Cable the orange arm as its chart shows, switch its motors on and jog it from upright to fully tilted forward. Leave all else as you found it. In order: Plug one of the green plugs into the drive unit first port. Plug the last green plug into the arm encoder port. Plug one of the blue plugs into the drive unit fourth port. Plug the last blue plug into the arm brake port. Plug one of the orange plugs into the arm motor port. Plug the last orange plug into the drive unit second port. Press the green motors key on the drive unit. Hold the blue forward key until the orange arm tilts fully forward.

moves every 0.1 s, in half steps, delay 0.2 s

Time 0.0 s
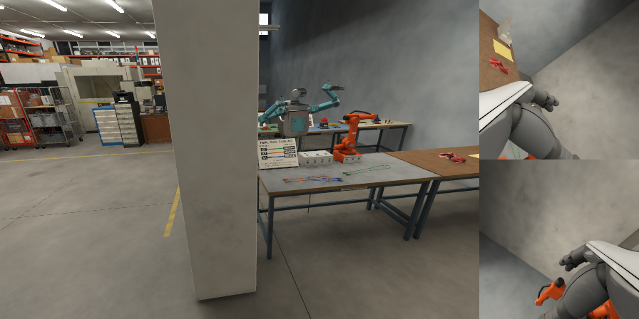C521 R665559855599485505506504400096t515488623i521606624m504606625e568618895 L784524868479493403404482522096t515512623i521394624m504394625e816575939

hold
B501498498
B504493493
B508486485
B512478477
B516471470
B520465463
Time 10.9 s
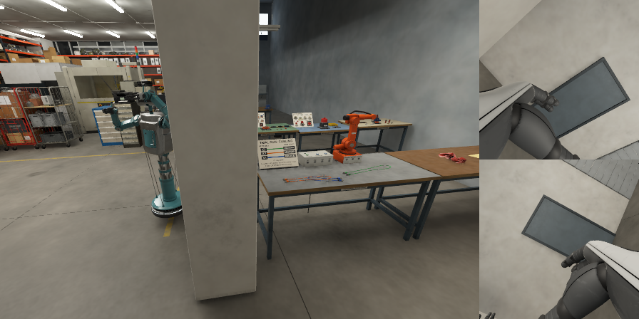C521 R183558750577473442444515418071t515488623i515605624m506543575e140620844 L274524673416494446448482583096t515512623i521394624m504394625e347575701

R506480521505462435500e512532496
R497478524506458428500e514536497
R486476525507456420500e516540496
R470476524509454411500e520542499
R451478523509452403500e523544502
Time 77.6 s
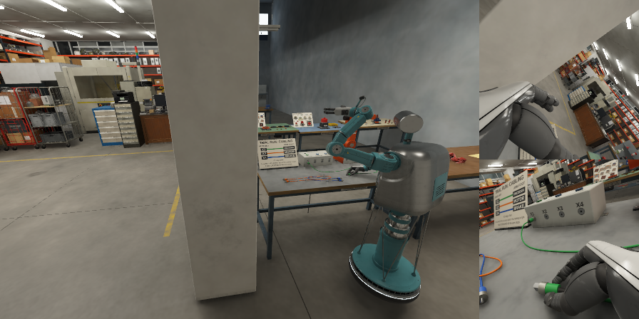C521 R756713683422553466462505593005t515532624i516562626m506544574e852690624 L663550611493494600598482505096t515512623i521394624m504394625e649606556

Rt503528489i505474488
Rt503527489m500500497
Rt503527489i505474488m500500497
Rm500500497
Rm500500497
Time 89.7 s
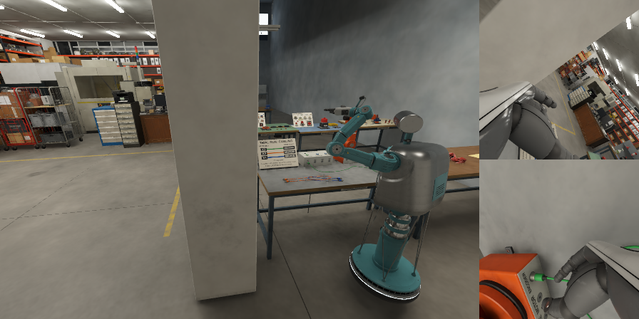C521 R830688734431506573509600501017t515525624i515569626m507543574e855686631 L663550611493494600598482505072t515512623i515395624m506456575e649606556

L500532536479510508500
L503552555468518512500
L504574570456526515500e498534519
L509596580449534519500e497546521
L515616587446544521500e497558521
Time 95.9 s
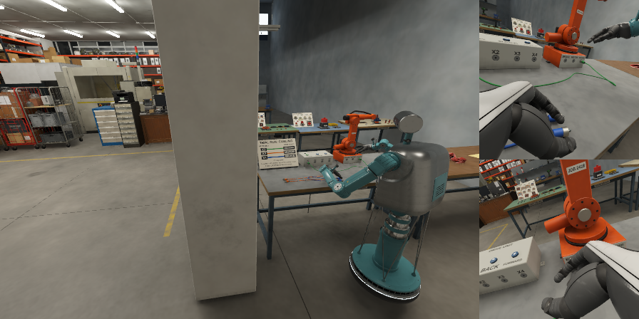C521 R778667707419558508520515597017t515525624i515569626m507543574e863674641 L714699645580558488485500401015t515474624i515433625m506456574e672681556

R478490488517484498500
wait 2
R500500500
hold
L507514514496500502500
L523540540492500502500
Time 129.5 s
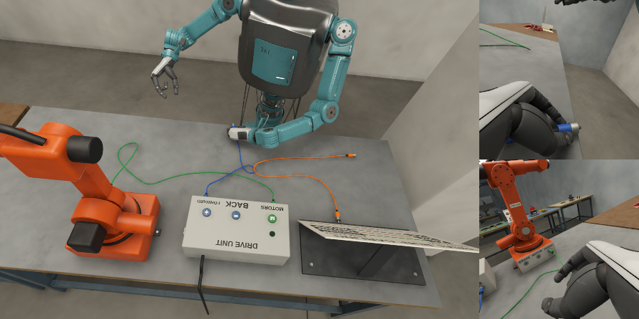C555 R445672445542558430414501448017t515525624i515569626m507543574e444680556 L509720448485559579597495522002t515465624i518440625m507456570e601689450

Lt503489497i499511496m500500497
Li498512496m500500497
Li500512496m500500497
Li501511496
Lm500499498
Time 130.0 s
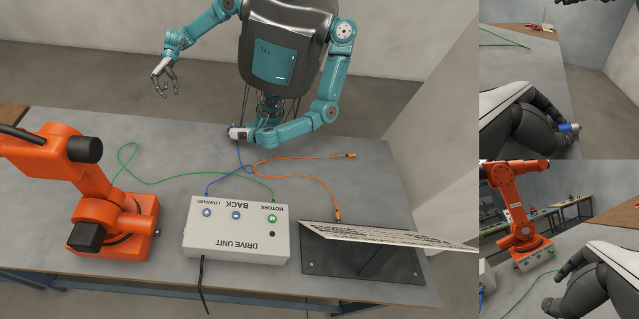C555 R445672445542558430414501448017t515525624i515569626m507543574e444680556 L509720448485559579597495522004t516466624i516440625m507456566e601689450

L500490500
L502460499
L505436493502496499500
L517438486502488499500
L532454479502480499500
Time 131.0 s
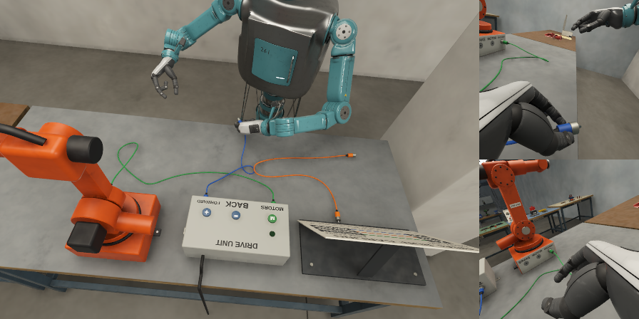C555 R445672445542558430414501448017t515525624i515569626m507543574e444680556 L517705441470559574591494542004t516466624i516440625m507455563e616689449

L552480466502464499500
L552480466502462499500
L553480467502462499500
L553480467502462499500e560484520
L552480466502462499500
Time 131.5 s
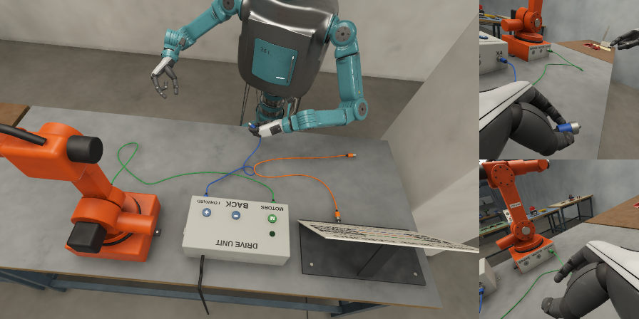C555 R445672445542558430414501448017t515525624i515569626m507543574e444680556 L528700432449559562574493567004t516466624i516440625m507455563e634688453

L552480466502464499500t500488496
L550480467502464499500
L550480467500462500500
L550480467501462502500
L550480467503462500500t501487496i502513496
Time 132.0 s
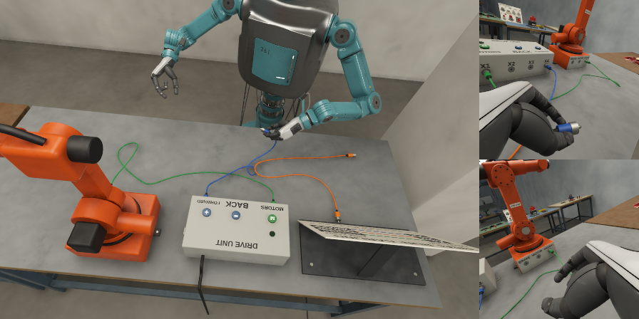C555 R445672445542558430414501448017t515525624i515569626m507543574e444680556 L542694422430559540544491590004t515466624i516440625m507455563e648684459

L550480467502462499500
L550480467502462499500t502484495i503516495
L550480467502462499500t502481493i503519493
L549480468502462499500t503479492i504522491
L548480466502462499500
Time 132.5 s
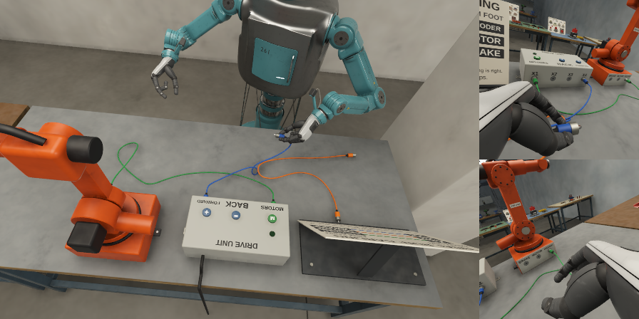C555 R445672445542558430414501448017t515525624i515569626m507543574e444680556 L555688412420559515510490599004t515466624i516439625m507455563e654684465

L548480466502462499500
L548480466500462500500
L548480466500462500500
L548480466502462499500t505480492
L548478466503462500500t505486495i499516493
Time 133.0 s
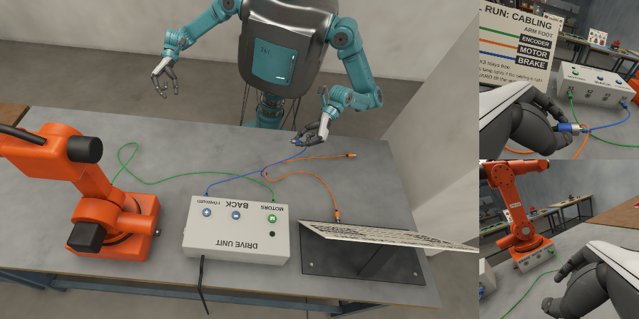C555 R445672445542558430414501448017t515525624i515569626m507543574e444680556 L568683402420559488476488596003t514465624i520440626m507455563e654686469

L548478466501462502500t505490497i498512495
L546480468500462500500
L538484471500468500500i500512496
L523492484502482499500t501487496
Lt500488496
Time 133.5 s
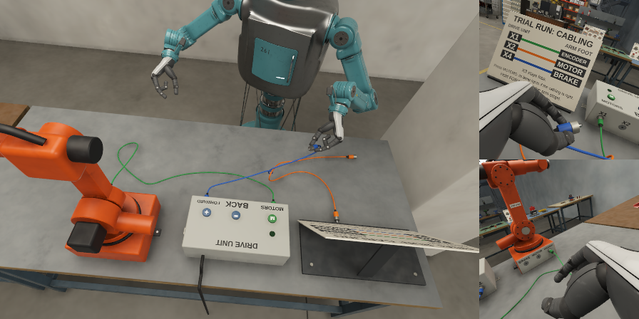C555 R445672445542558430414500448017t515525624i515569626m507543574e444680556 L581677392428559462445487583004t517466624i517440625m507455563e650689467

hold
hold
hold
hold
B503497496
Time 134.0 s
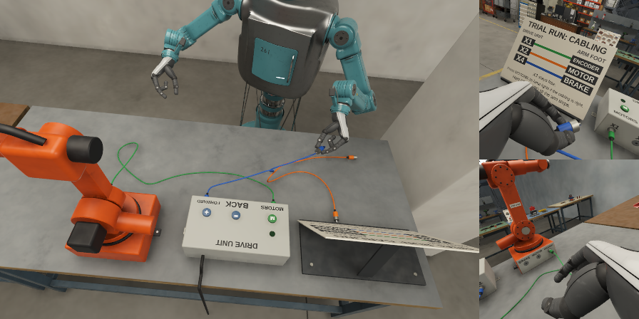C555 R445672445542558430414500448017t515525624i515569626m507543574e444680556 L584676389432559457439486578004t518466624i516439625m507455563e648689465

B508491487
Lt499489496 B515482475
B521474464
B526466454
B531460446
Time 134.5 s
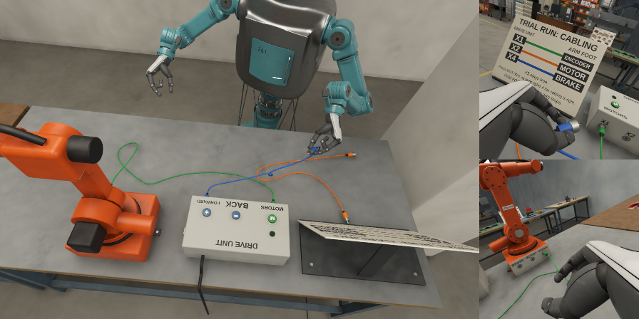C555 R437671449539558429412500452017t515525624i515569626m507543574e440680559 L574676388430559460442486580004t518466624i516439625m507455563e640689461

B535455439
B538451433
B539448429
B540446428
B540446428
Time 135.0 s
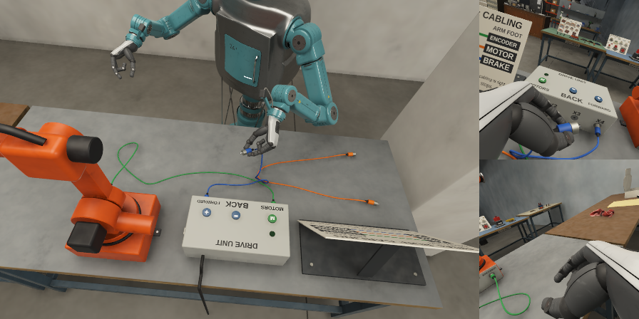C555 R392672473524558422404500471017t515525624i515569626m507543574e419680581 L513677385423559475460486591004t516466624i516439625m507455563e594689442

B539448430
L501498502498500501500 B537451433
B535455438
B531460445
L502500499 B526466454
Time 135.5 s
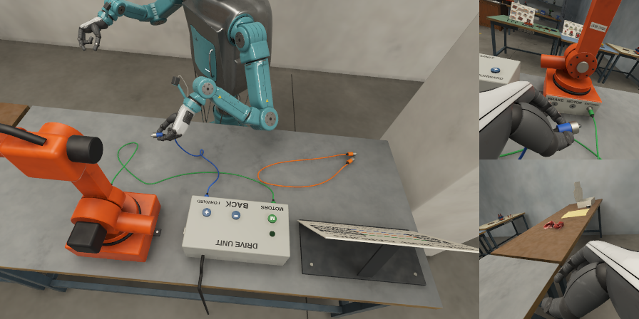C555 R344672517502558419400501498017t515525624i515569626m507543574e399680614 L437676400420559496486487598004t516466624i516439625m507455563e531689434

B521473464
B515481474
Lt499489497 B509490485
hold
hold
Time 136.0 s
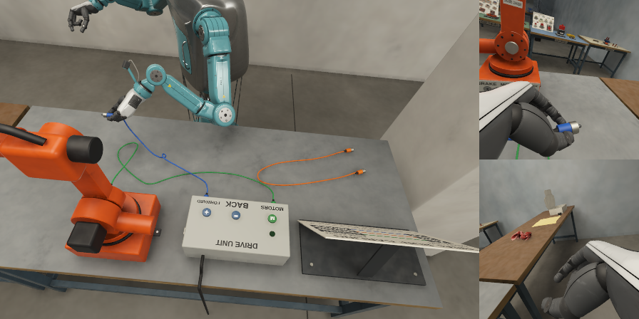C555 R322672550489558419401501514017t515525624i515569626m507543574e392680636 L394676419420559509502487599004t516466624i516439625m507455563e493689437

hold
hold
hold
hold
hold
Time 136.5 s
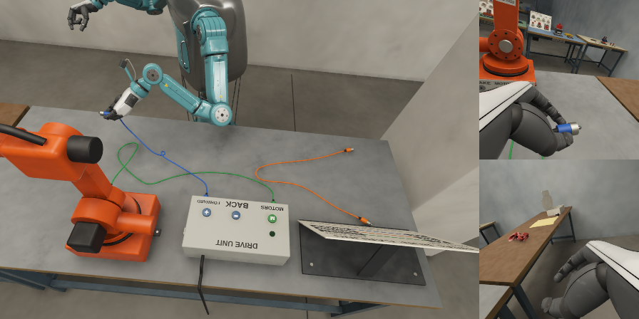C555 R321672551488558419401501515017t515525624i515569626m507543574e391680637 L393676420420559510503487599004t514466624i516440625m507455563e491689437

hold
Lt502489496
L503502497500496500500
L519510485504484499500
L531518472507472499500
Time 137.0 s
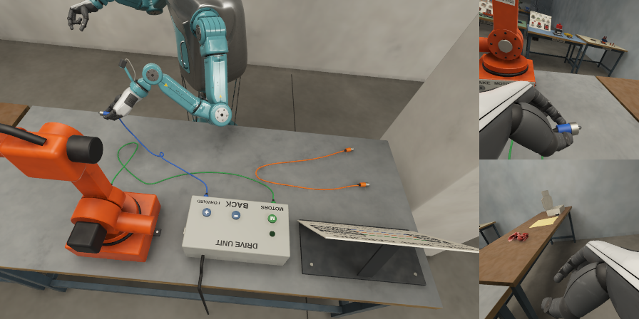C555 R321672551488558419401501515017t515525624i515569626m507543574e391680637 L393676420420559510503487599004t514466624i516440625m507455563e491689437

L536522465510466500500
L536522465510464500500t502487496i502514495
L536522465508462501500t502489497i502512496
L536522465508462501500t502486496i502515495e499510514
L536522465508464501500t502483495i503517494
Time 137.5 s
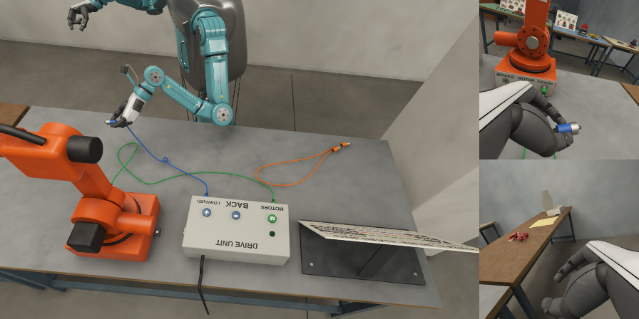C555 R321672551488558419401501515017t515525624i515569626m507543574e391680637 L400681412419559495480481596004t515466623i516440625m507455563e492692441

L536522465508464501500t502485496i502515495
L536522465508464501500t502489496i502512496
L536522465507464502500
L536522465508464504500
L536524465508462504500t501489497e490508510
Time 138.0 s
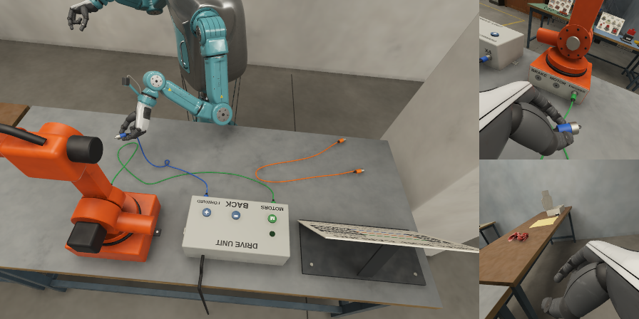C555 R321672551488558419401501515017t515525624i515569626m507543574e391680637 L409686402424559474450473583004t515466624i515439625m507455563e491695445

L533522465507462505500e489506506
L533522465507464505500
L533522465507464505500
L533520465507464505500
L535520464505464506500
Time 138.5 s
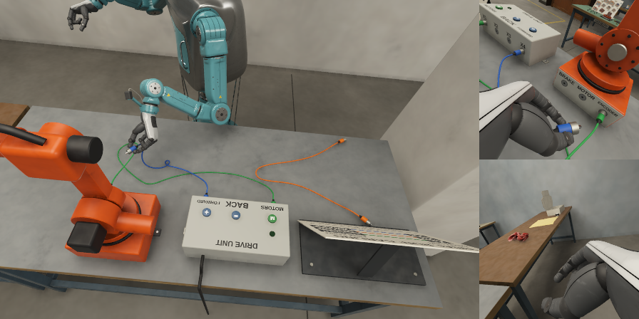C555 R321672551488558419401501515017t515525624i515569626m507543574e391680637 L418692393432559456430466563004t516466624i516440625m507455563e489697448

L536522465505464506500
L535522464505464506500e474506513
L532522463503464507500e461510519
L531522465503462507500e454510522
L526524466503464507500t501485495i502515495e448506522
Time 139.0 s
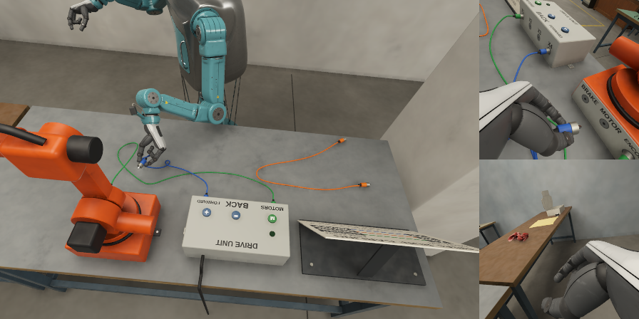C555 R321672551488558419401500515017t515525624i515569626m507543574e391680637 L429698382448559438415458532004t516466624i516440625m507455563e484699451

L521526460502470506500t501483494i503517494e445502519
L515532455502474506500t501486495i502515495e452498508
L505538452501478504500t502483494i503517493
L499536454500482503500t502480493i504520492
L497522471t502478491i504523490
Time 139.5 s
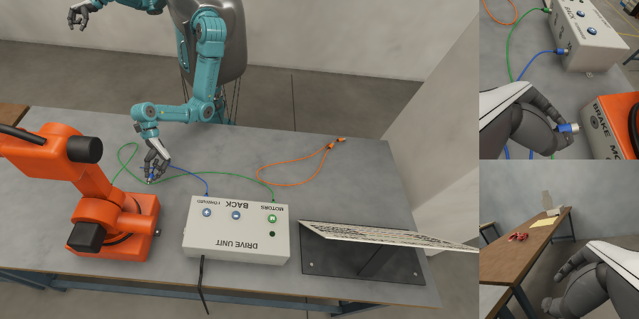C555 R321672551488558419401501515017t515525624i515569626m507543574e391680637 L435705371464558427413452505004t515466624i516440625m507455563e471700456

L500506490498496501500t502475490i504525489
L500500500t503478491i500523490
Lt506486496i496515494
Lt508489497i501511496
hold
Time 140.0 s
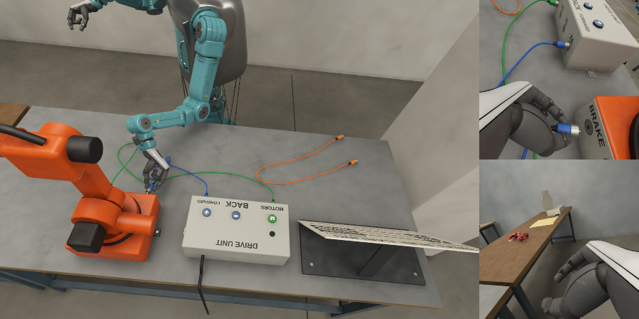C555 R321672551488558419401500515017t515525624i515569626m507543574e391680637 L435710365469557424413450498002t511465623i517440625m507455563e467698454

Lt502488496
Li501511496
hold
hold
hold
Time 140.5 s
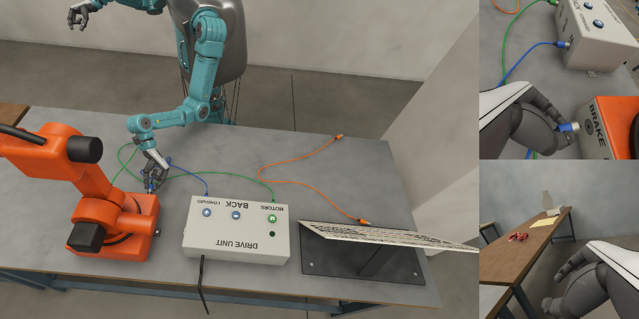C555 R321672551488558419401500515017t515525624i515569626m507543574e391680637 L435710365469557424413450498004t517466624i516440625m507455563e467698454

hold
hold
hold
hold
Lt499489496i502512496
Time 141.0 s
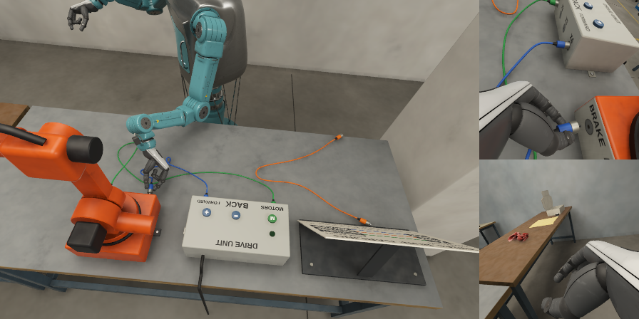C555 R321672551488558419401501515017t515525624i515569626m507543574e391680637 L435710365469557424413450498004t517466624i516440625m507455563e467698454

hold
hold
hold
hold
L502498493498514501500
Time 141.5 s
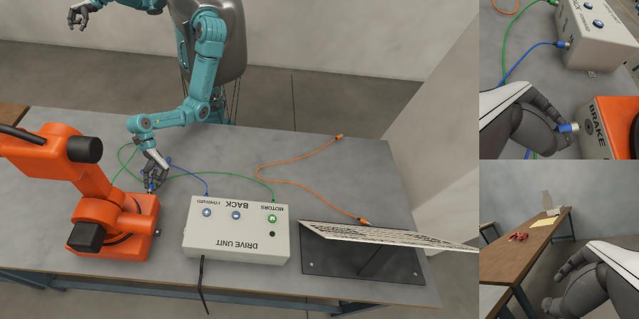C555 R321672551488558419401501515017t515525624i515569626m507543574e391680637 L435710365469557424413450498004t516466624i516440625m507455563e467698454

L504498489497528500500
L506498492497522500500
hold
hold
hold
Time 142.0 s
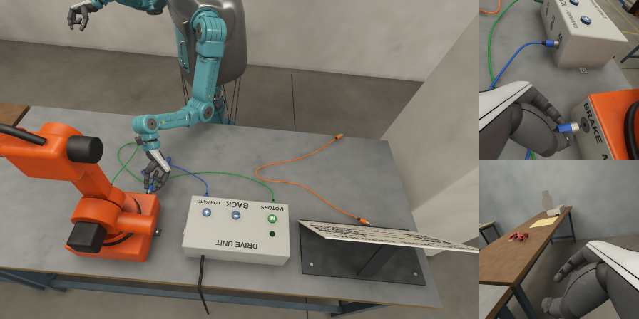C555 R321672551488558419401500515017t515525624i515569626m507543574e391680637 L436709363460556428414450510004t516466624i516440625m507455563e472699454

hold
hold
hold
hold
hold
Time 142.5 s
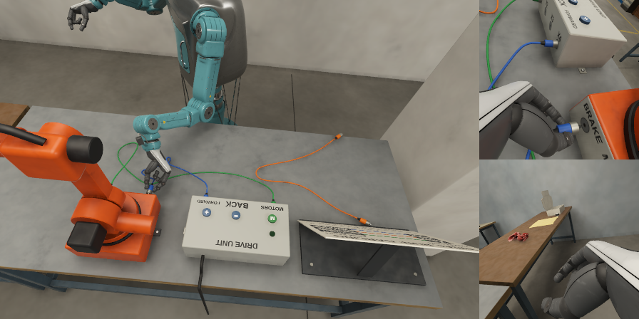C555 R321672551488558419401501515017t515525624i515569626m507543574e391680637 L436709364459556428414450510004t516466624i516440625m507455563e472699454

L497502497500496500500
L496502495500492500500
L498500494
L499500493
L500500490
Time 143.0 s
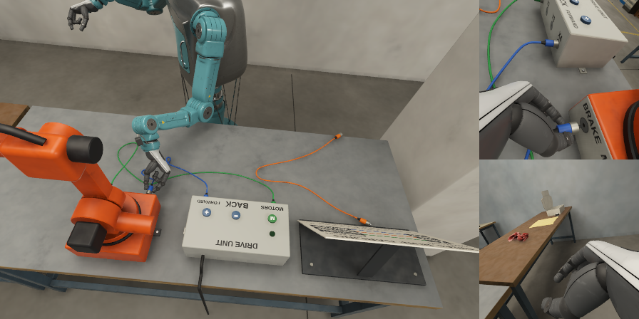C555 R321672551488558419401500515017t515525624i515569626m507543574e391680637 L435710363461556427414450508004t516466624i516440625m507455563e471699454

L500500490
L500498490
L500498490
Lt501486496i503515495
Lt501483495i503518494
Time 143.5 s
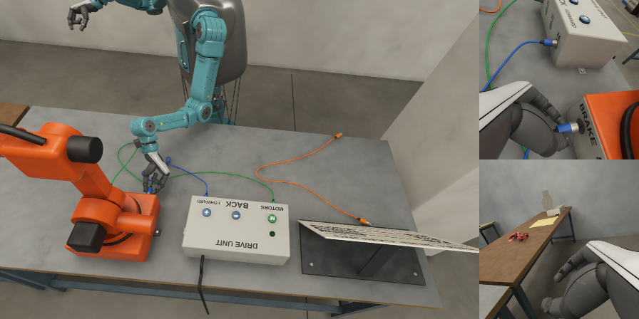C555 R321672551488558419401501515017t515525624i515569626m507543574e391680637 L435710361462556426414450507004t515466624i516440625m507455563e470698452

Lt502480493i503520492
Lt503478492i504523490
Lt503476490i505526488
Lt503475489i505527488
Lt504475489
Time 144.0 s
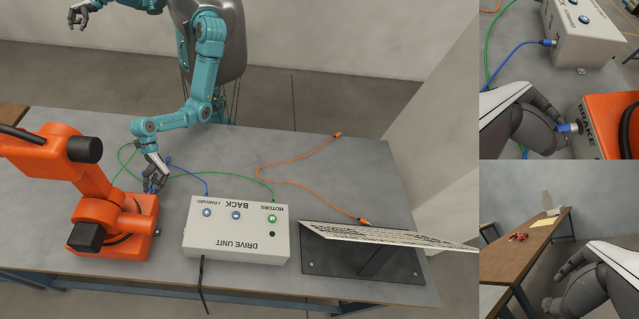C555 R321672551488558419401501515017t515525624i515569626m507543574e391680637 L435710361462556426414450507003t515465624i516440625m507455563e470698452

hold
hold
L497498493
L496496488
L496496485
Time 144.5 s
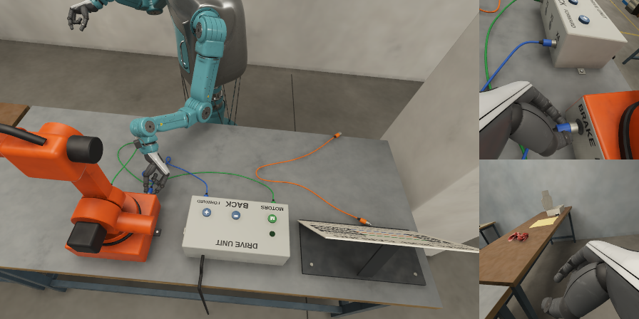C555 R321672551488558419401500515017t515525624i515569626m507543574e391680637 L435710361462556426414450507002t515465623i516440625m507455563e470698452

L496496483
L495496481
L494496479
hold
L496496488
